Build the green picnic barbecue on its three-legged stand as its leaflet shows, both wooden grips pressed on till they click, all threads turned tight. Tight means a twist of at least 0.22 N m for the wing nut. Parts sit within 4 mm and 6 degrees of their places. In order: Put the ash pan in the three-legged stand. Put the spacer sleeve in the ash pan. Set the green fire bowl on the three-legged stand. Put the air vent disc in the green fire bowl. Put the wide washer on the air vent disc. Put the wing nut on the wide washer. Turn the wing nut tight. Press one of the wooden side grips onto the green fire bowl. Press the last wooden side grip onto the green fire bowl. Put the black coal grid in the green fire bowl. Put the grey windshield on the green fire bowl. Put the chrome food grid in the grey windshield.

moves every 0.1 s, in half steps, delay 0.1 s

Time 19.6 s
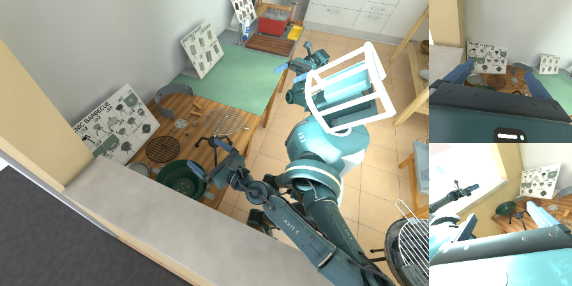C552 R577634449415511449451517585110e620700497 L491634347427507568568499573110e583634255

hold
R500496500 L500496500
R500486500e500486500 L500486500e500486500
R500470500e500470498 L500470500e498472498
R500456500e500458500 L500458500e500456500
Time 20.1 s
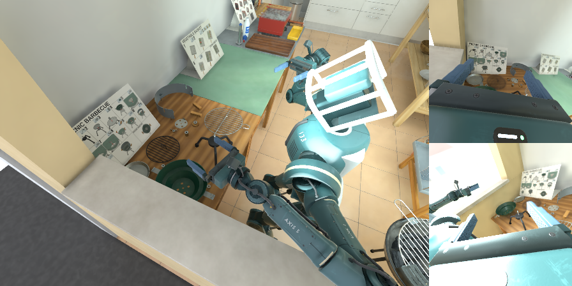C552 R577632449415511449451517585110e620699498 L491632347427507568568500574110e583633255

R500448500e502446506 L500448500e508440506
R500448500e502446508 L500448500e508440506
R500454500e502454502 L500454500e504452502
R500456500e500458500 L500456498e502456500
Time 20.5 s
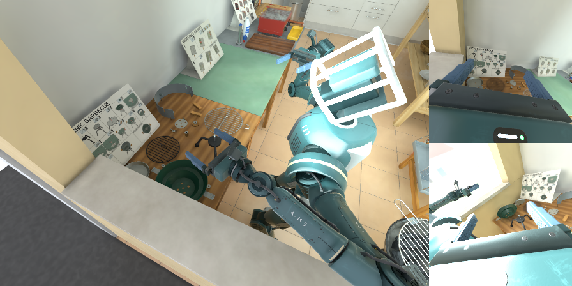C552 R577622449415511449451517585110e621688498 L491621347427507568568499573110e584621256

R500458500e500458498 L500458498e500458500
R500458500e500458500 L500456500e498458500
R500458500e500458500 L500458502e498458500
R500458500e500458500 L500458500e500458500
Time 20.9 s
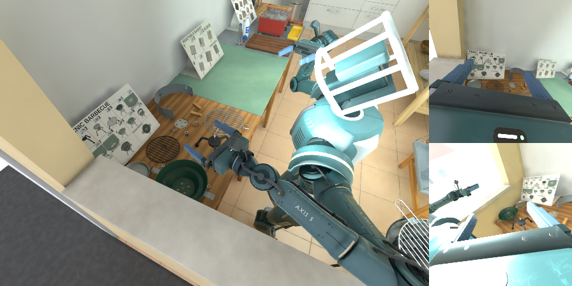C552 R577612449415511449451517585110e621679498 L491612347427507568568499573110e584612256

R500460500e500460498 L500460500e500460498
R500464500e498466496 L500464500e494468496
R500474500e495476490 L500474500e491484491
hold
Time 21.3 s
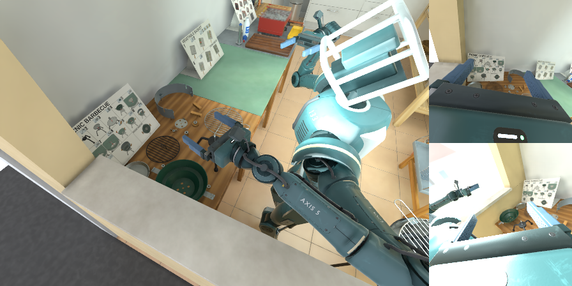C552 R577604449415511449451517585110e621671498 L491604347427507568568499574110e584604256

L500498500
R500500500
hold
hold
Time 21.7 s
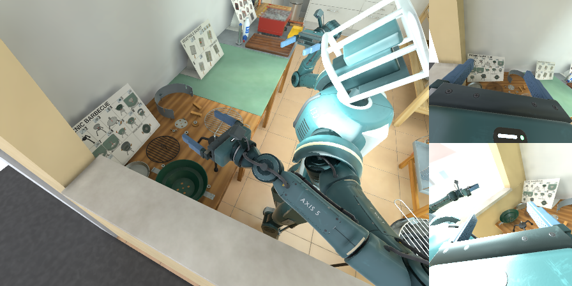C552 R577604449415511449451517585110e620670497 L491603347427507568568499573110e583603255

hold
B501500506
B504500516
B507501529
B510502540
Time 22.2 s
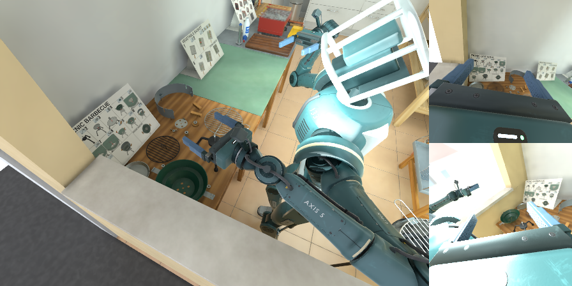C552 R574604448416511446448517584110e617670498 L491603343425507565566500576110e585603255

B513502550
B515502559
B516502567
B517503573
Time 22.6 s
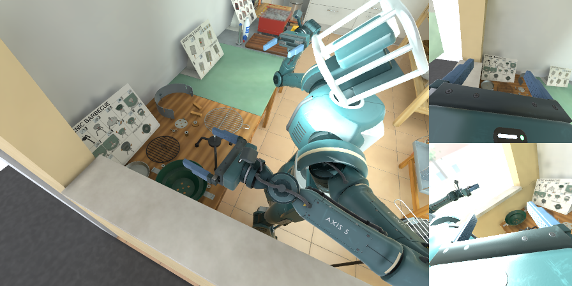C552 R558604442426511434436517575110e595670498 L492603326415507553553499585110e597603253

B519503577
B520504579
B520504580
B519503578
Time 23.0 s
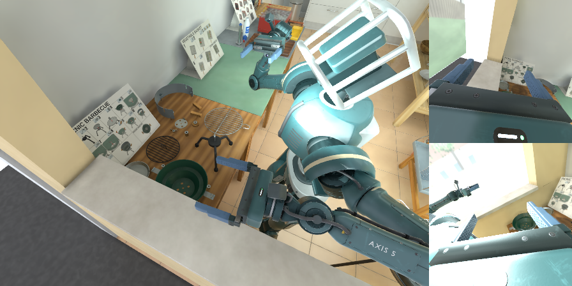C552 R536604429443511419421517558110e560670491 L498603300406507532532499595110e617603253

B518503575
B517503571
B516503565
B514502556
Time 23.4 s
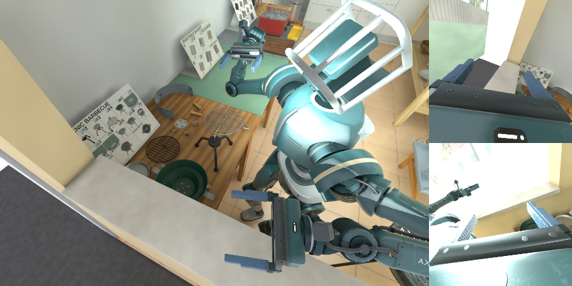C552 R519604412462511408410517540110e528670478 L510603278401507511511499599110e636603258

B511502546
B508501536
B506500525
B503500513
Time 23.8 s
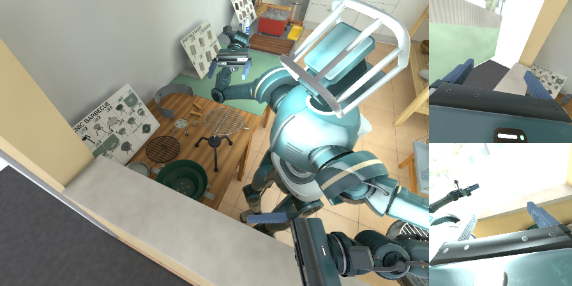C552 R510604400474511404405517528110e509670465 L519603266400507498498499600110e648603264

hold
hold
hold
hold
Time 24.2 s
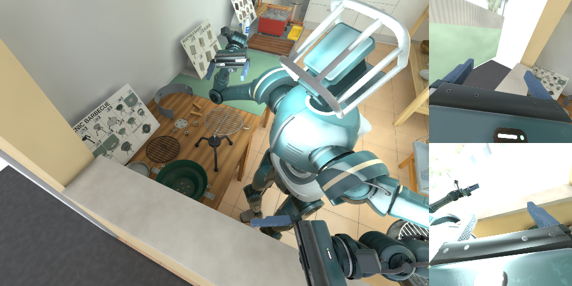C552 R510604399475511404405517527110e506670463 L520603266400507497497499600110e650603265

R494498498500500500493
R473492484502496504500
R448486469503492510485
R427488455507492514500
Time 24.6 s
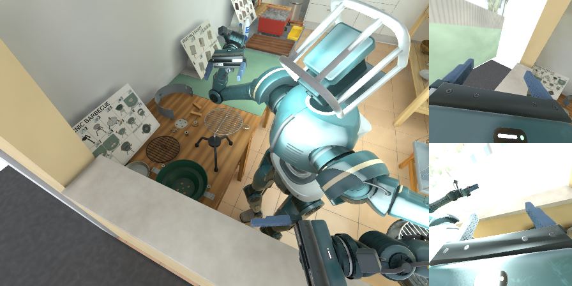C552 R506602397477511403404515525099e506669463 L520603266400507497497499600110e649603265

R415496449509494515492
R409508444511498515500e477492475
R409520444511500515493e480498467
R411534447513502515500e486504469
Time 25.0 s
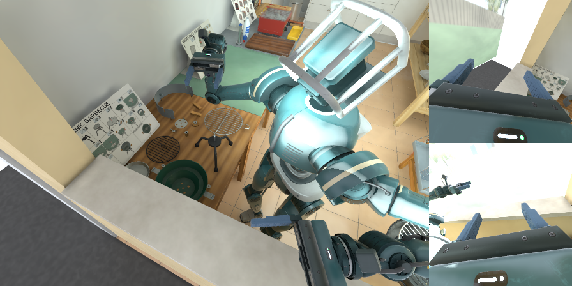C552 R488603386480516403402503521082e501666459 L520603266400507497497499600110e649603265

R411544449515504515494e489506475
R415554453517506515500e493508480
R418562459519506517493e497508482
R420568463521504517500e499510484
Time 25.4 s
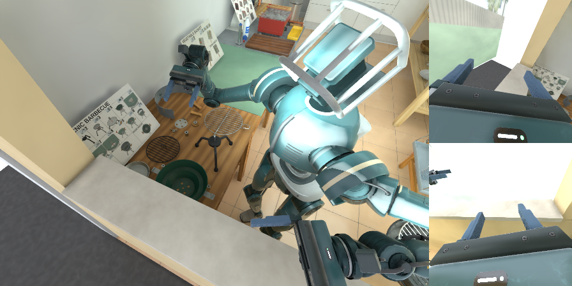C552 R470612375475524406403490523069e499667453 L520603266400507497497499600110e650603265

R424576467523504517494e501510486
R427582474525506518500
R431586480525506518495
R435590486525504518500
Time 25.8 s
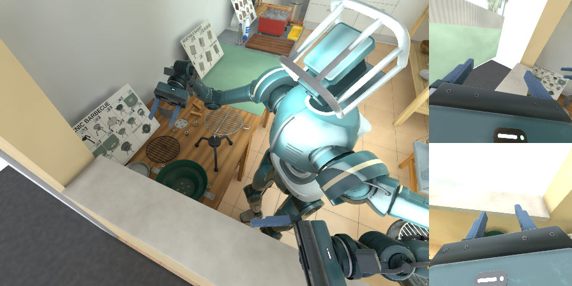C552 R455628369469536412406474523056e499669451 L520603265400507497497499600110e649603265

R436594492527502518494
R440598498529502518500
R446598505531500520495e510512501
R449598513531500520500e510512503
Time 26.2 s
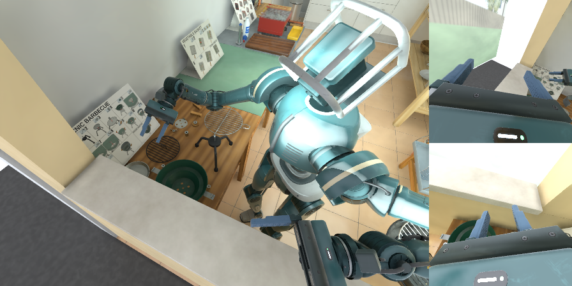C552 R442648367462548421411458517045e501671451 L520603265400507497497499600110e649603265

R453598519531498518495e510510507
R456598525533498518500
R460596530533496518495
R464594536533496516500
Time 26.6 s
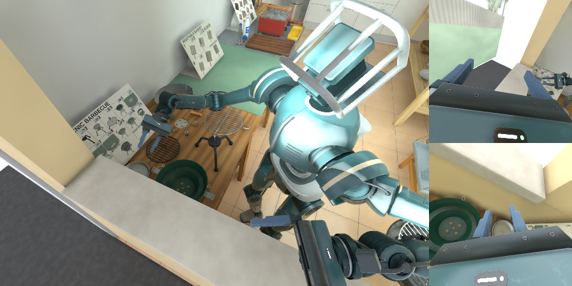C552 R432669371456559432418443504035e503674452 L520603266400507497497499600110e650603265

R468590540533494516495
R471588544533492516500
R475586549533492514496
R477580551531492514500
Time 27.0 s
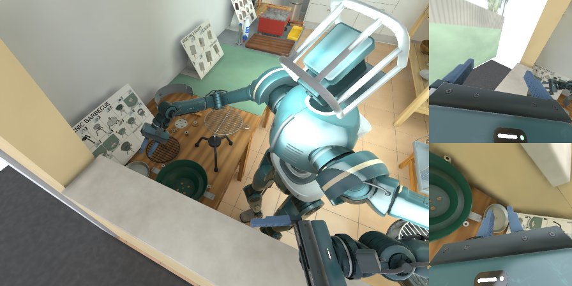C552 R425688380452568445425435485026e505674456 L520603265400507497497499600110e650603265

R479572551529492512497e511504513
R485564547527492510500e511506509
R487554545525492510500
R489546541523492509500
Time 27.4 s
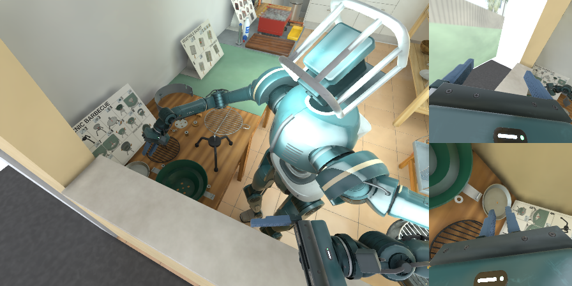C552 R421703390449574457433434467023e507675458 L520603265400507497497499600110e650603265

R492542536520492507500
R497550522
R500560508504500500497
R500560500
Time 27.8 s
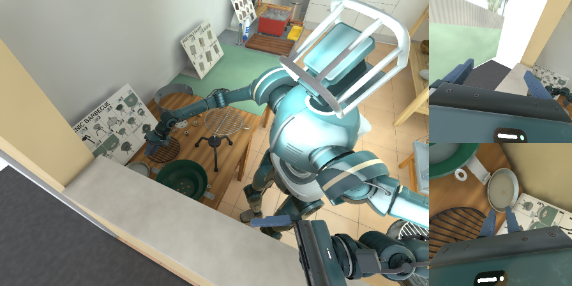C552 R420714396447577463437436457023e509675460 L520603266400507497497499600110e650603265

R500550498500500500500
R500530500
hold
hold
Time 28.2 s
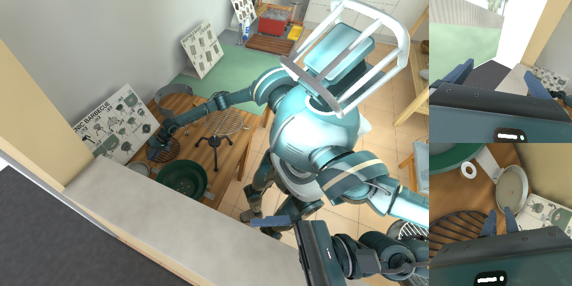C552 R419722396447577464437436457020e510678459 L520603266400507497497499600110e650603265

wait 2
R496518492
R491534485
R487540481
R485534485
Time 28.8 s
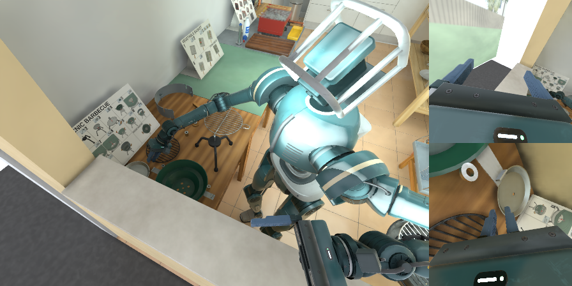C552 R419726394447577464437436457020e510679456 L520603266400507497497499600110e650603265

R487528487
R487522489
R487518491
R488514493
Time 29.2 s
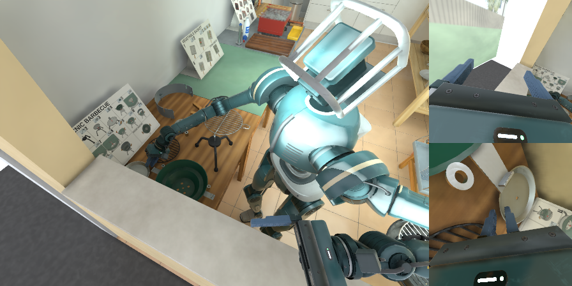C552 R416732392447577464437436457020e508681451 L520603266400507497497499600110e650603265

R494508498
hold
hold
R498508498500500500481
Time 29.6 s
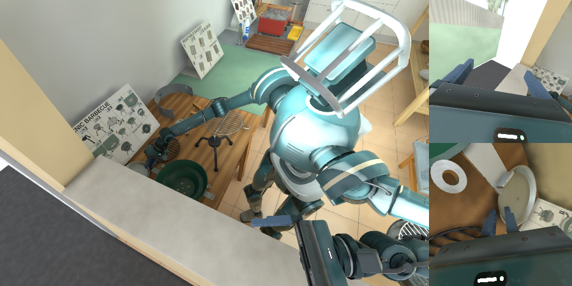C552 R414733391447577463437436457019e507681449 L520603266400507497497499600110e650603265

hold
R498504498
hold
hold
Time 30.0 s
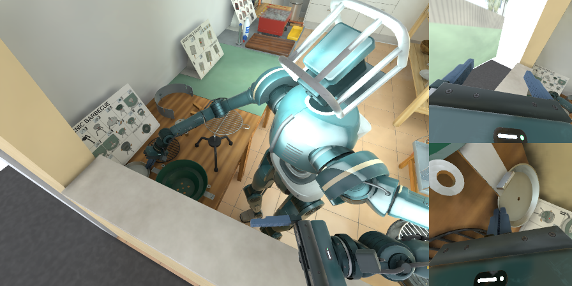C552 R414734390447577463437436457002e507681448 L520603265400507497497499600110e649603265

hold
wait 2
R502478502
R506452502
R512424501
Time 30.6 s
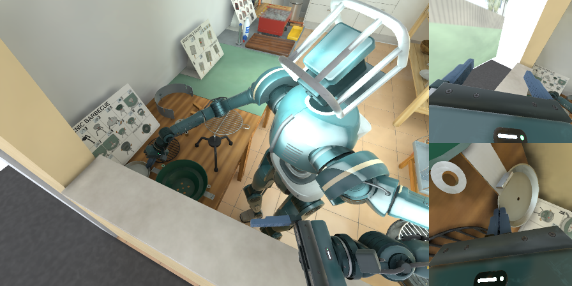C552 R415732391447577464436436457001e507681449 L520603265400507497497499600110e650603265

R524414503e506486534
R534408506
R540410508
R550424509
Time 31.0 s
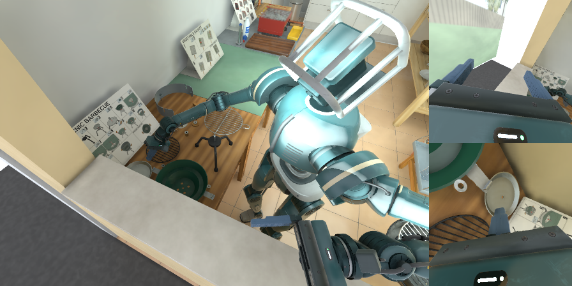C552 R420713392447577464437436457000e508677457 L520603265400507497497499600110e649603265

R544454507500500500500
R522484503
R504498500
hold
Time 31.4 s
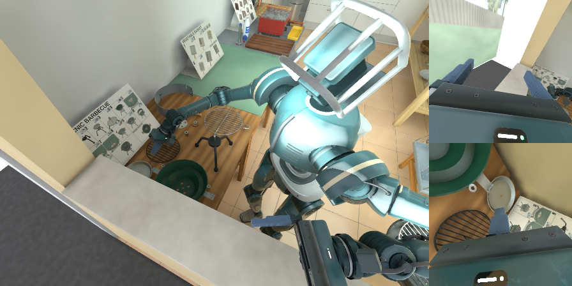C552 R427705393447577464437436457000e510674464 L520603266400507497497499600110e649603265

hold
R500520504500500500510
R497544510500500500515
R495564514
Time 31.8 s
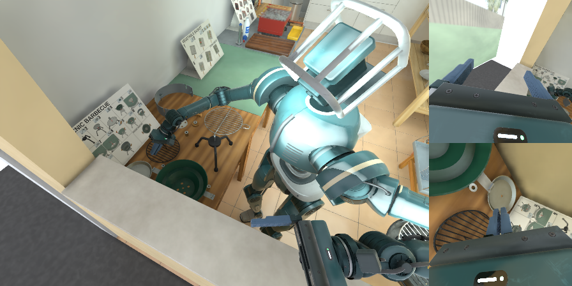C552 R427708394447577464437436457009e511674464 L520603265400507497497499600110e649603265

R495568514500500500507
R497560512
R498544508
R498524504
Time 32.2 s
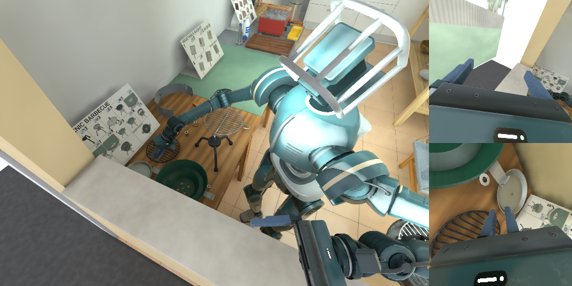C552 R426721396447577464437436457020e513677463 L520603266400507497497499600110e649603265

hold
hold
hold
R500500502
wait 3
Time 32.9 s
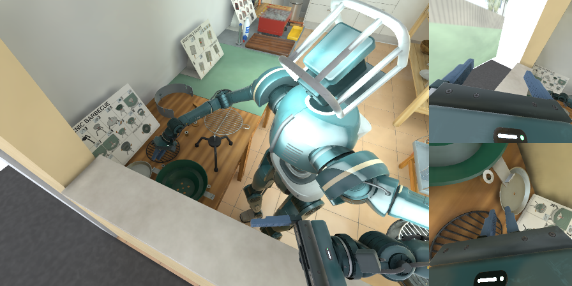C552 R426723397447577464437436457020e514678463 L520603265400507497497499600110e649603265

R488514493
R479528485
R475534482
R477532485
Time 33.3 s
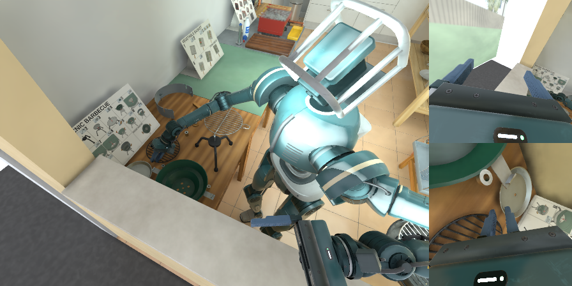C552 R423727395447577464437436457020e513679460 L520603266400507497497499600110e650603265

R481528487
R485522489
R487518491
R490516493
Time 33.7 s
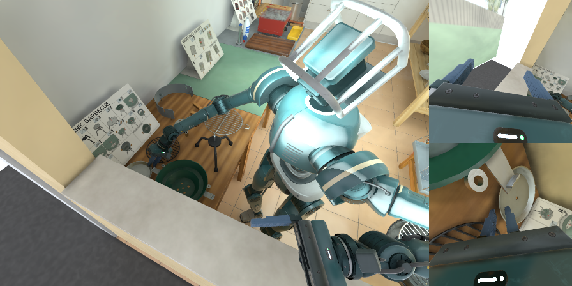C552 R419732392447577464437436457020e510681454 L520603265400507497497499600110e649603265

R494508496
hold
hold
R498502500500500500480
hold
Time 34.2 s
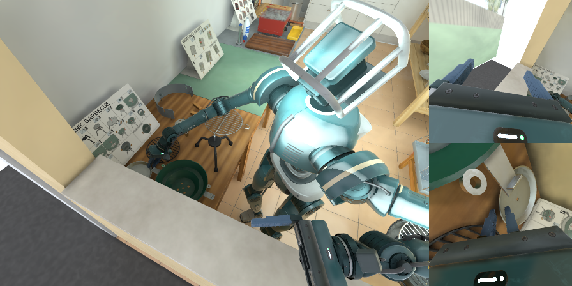C552 R418733392447577464437436457020e509681452 L520603266400507497497499600110e649603265

hold
hold
hold
hold
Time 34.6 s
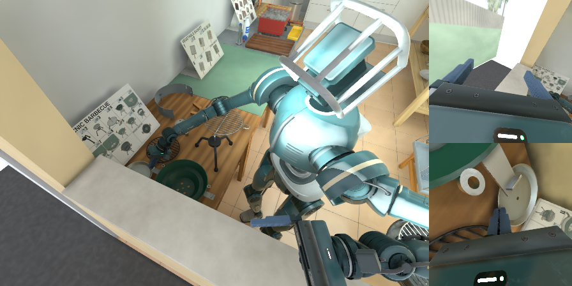C552 R418733391447577464437436457002e509681452 L520603265400507497497499600110e649603265

R500502500
R500498500
R492482502
R484462501
R482444501
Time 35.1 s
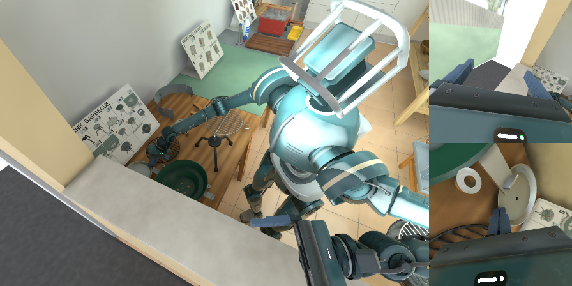C552 R417731392447577464436436457001e509681452 L520603266400507497497499600110e649603265

R488434501
R494426500
R502422500e495484514
R526428506
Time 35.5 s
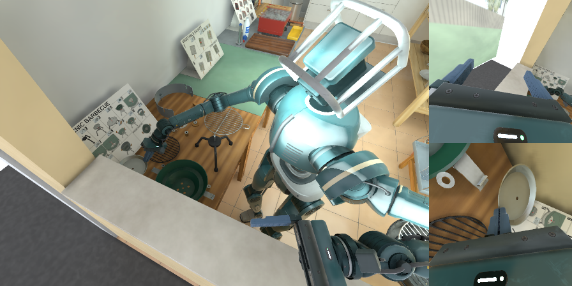C552 R415717392447577464437436457001e506676454 L520603265400507497497499600110e649603265

R550438509
R569454514
R575466515
R563478512498500500500
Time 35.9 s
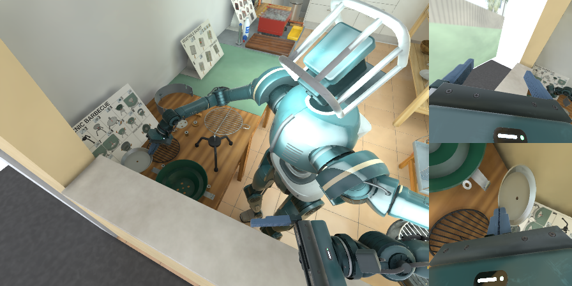C552 R426705394447577464437436456001e509674462 L520603266400507497497499600110e649603264

R546484509
R524492503
R508498500
hold
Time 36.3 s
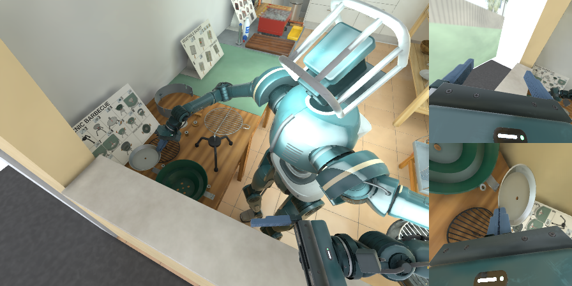C552 R434702396447577464437436457001e514672470 L520603266400507497497499600110e649603264

R500500500
B499500500
B494497500
B483491501
B470484501
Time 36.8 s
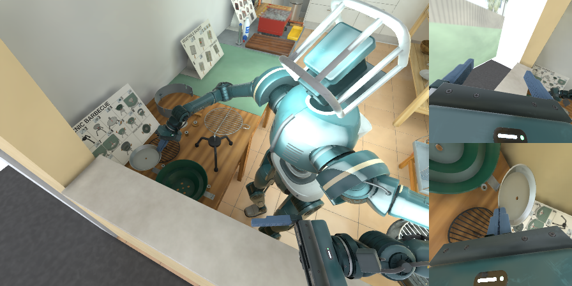C552 R435703396447577464436436457001e515672470 L520604266400507497497499600110e650603265

B458478502
B451474502
B446471502
B445471502
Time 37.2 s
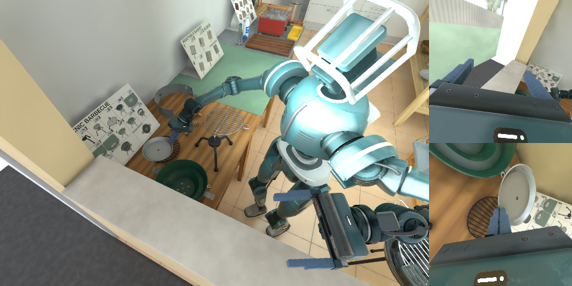C552 R449702411447577463437436456001e526672483 L536603281400507497496499600110e663603278

B446472502
B451474502
B459478502
B470484501
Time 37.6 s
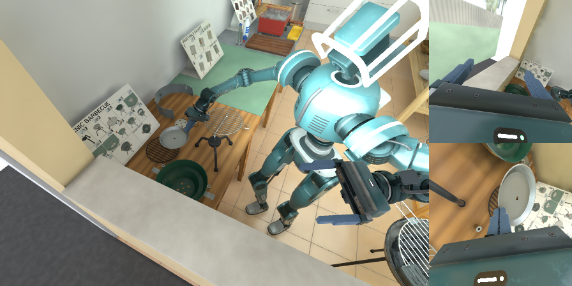C552 R466702428448577463437436456001e543672501 L554603299400507496496500600110e681603298

B482491500
hold
hold
hold
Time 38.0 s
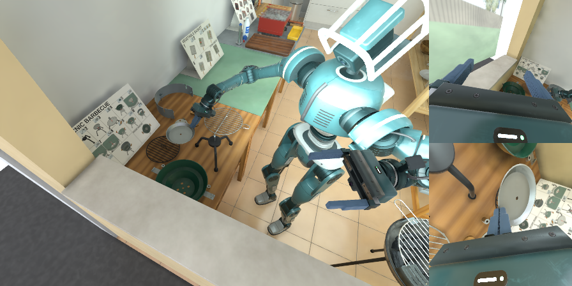C552 R472702434448577463437436456001e550672509 L559603305400507496496500600110e688603305

hold
hold
hold
hold
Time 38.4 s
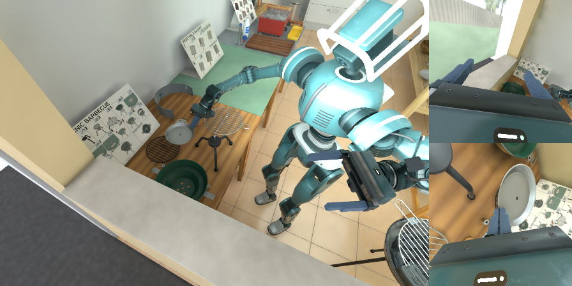C552 R471702433448577463437436456001e550672508 L558603304400507496496499600110e688603305

R522482499500492500500
R548462499498482500500
R572444500498474502500
R586438499498470500500
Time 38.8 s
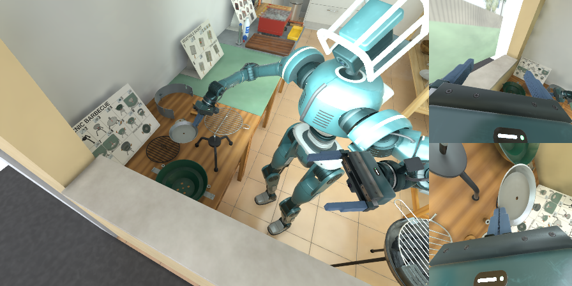C552 R478697433451577458441436451001e551669512 L558603304400507496496499600110e688603305

R592434500498466500500
R594442498498464500500
R592470498498464500500
R584500499498466500500
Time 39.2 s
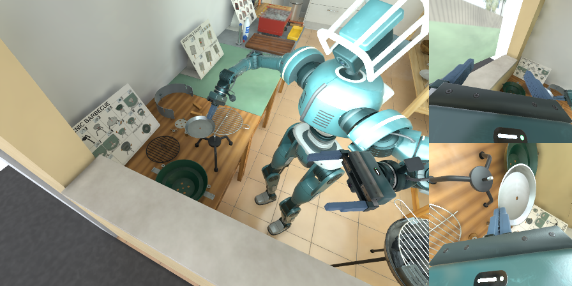C552 R497685433463576447455435439001e557657523 L558603304400507496496499600110e688603305

R564522500498474500500
R542530499500482500500
R522522499500490500500
hold
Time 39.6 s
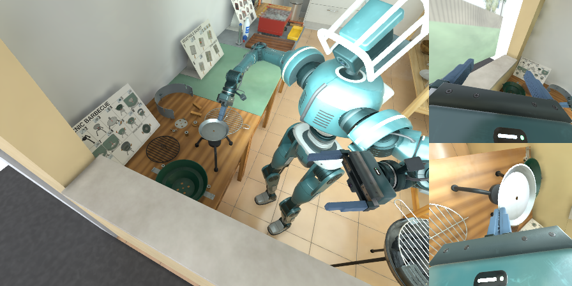C552 R509689433472576441466435432001e563649530 L558603304400507496496499600110e688603305

hold
hold
R500500500
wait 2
R500508498500500502500
R500518498
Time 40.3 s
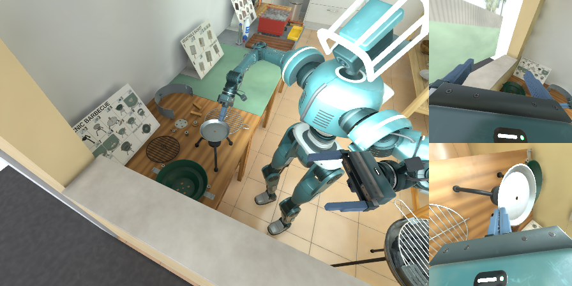C552 R510690433473576441466435432001e563648530 L558603304400507496496499600110e688603305

R500520498500500502500
R500518498
R500514498
R500514500
